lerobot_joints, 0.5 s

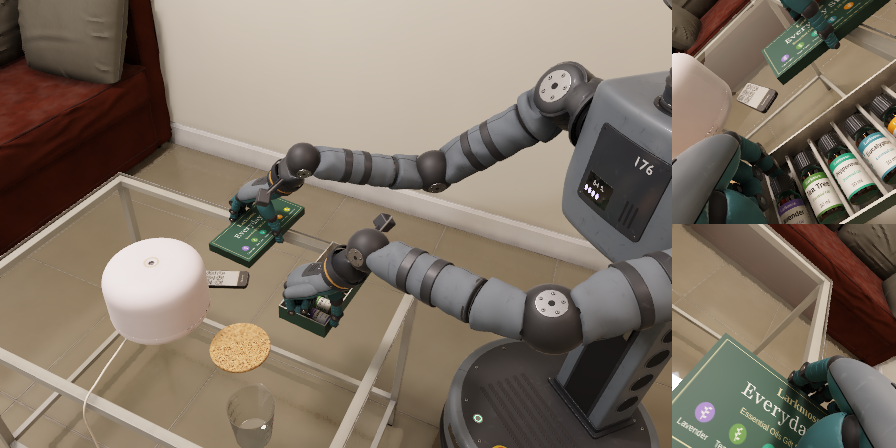R joints 33 27 -1 70 -1 -76 40, 535 -426 15, -1 -1 -100, 65 -76 0, 94, tips 16 -9 124, 21 100 125, 4 100 126, -13 101 121, -28 96 106. L joints 68 -7 -85 54 59 -51 16, 499 -163 26, -4 4 -100, -66 75 6, 41, tips 15 -9 124, 15 -86 125, 6 -44 72, -10 -40 64, -21 -39 57. Torso joints 450. Camera 711 427 739, -30 -71 -63, -94 35 4
{"right_j1.pos": 32.8, "right_j2.pos": 27.0, "right_j3.pos": -0.7, "right_j4.pos": 69.8, "right_j5.pos": -0.7, "right_j6.pos": -76.0, "right_j7.pos": 40.2, "right_grip.pos": 98, "right_thumb_x.pos": 15.8, "right_thumb_y.pos": -8.6, "right_thumb_z.pos": 124.0, "right_index_x.pos": 21.0, "right_index_y.pos": 100.5, "right_index_z.pos": 124.9, "right_middle_x.pos": 4.0, "right_middle_y.pos": 100.4, "right_middle_z.pos": 125.8, "right_ring_x.pos": -12.6, "right_ring_y.pos": 100.7, "right_ring_z.pos": 121.4, "right_little_x.pos": -28.0, "right_little_y.pos": 96.3, "right_little_z.pos": 106.5, "left_j1.pos": 68.5, "left_j2.pos": -7.2, "left_j3.pos": -84.9, "left_j4.pos": 53.8, "left_j5.pos": 59.1, "left_j6.pos": -50.5, "left_j7.pos": 16.1, "left_grip.pos": 43, "left_thumb_x.pos": 15.2, "left_thumb_y.pos": -8.8, "left_thumb_z.pos": 124.3, "left_index_x.pos": 14.6, "left_index_y.pos": -86.1, "left_index_z.pos": 125.3, "left_middle_x.pos": 5.9, "left_middle_y.pos": -43.6, "left_middle_z.pos": 71.7, "left_ring_x.pos": -9.9, "left_ring_y.pos": -40.1, "left_ring_z.pos": 63.7, "left_little_x.pos": -20.9, "left_little_y.pos": -39.2, "left_little_z.pos": 57.3, "t1.pos": 449.7}

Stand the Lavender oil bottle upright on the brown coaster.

{"right_j1.pos": 32.8, "right_j2.pos": 27.0, "right_j3.pos": -0.6, "right_j4.pos": 69.7, "right_j5.pos": -0.7, "right_j6.pos": -75.9, "right_j7.pos": 40.1, "right_grip.pos": 83, "right_thumb_x.pos": 13.8, "right_thumb_y.pos": 18.3, "right_thumb_z.pos": 127.0, "right_index_x.pos": 20.7, "right_index_y.pos": 84.8, "right_index_z.pos": 127.3, "right_middle_x.pos": 4.0, "right_middle_y.pos": 90.2, "right_middle_z.pos": 126.6, "right_ring_x.pos": -11.6, "right_ring_y.pos": 96.7, "right_ring_z.pos": 122.4, "right_little_x.pos": -28.0, "right_little_y.pos": 96.2, "right_little_z.pos": 106.7, "left_j1.pos": 61.4, "left_j2.pos": 6.1, "left_j3.pos": -83.9, "left_j4.pos": 75.3, "left_j5.pos": 35.9, "left_j6.pos": -38.4, "left_j7.pos": 33.5, "left_grip.pos": 28, "left_thumb_x.pos": 15.0, "left_thumb_y.pos": -15.0, "left_thumb_z.pos": 124.3, "left_index_x.pos": 14.9, "left_index_y.pos": -80.6, "left_index_z.pos": 125.3, "left_middle_x.pos": 5.9, "left_middle_y.pos": -43.7, "left_middle_z.pos": 66.8, "left_ring_x.pos": -9.8, "left_ring_y.pos": -41.0, "left_ring_z.pos": 59.4, "left_little_x.pos": -20.9, "left_little_y.pos": -39.8, "left_little_z.pos": 54.5, "t1.pos": 449.7}
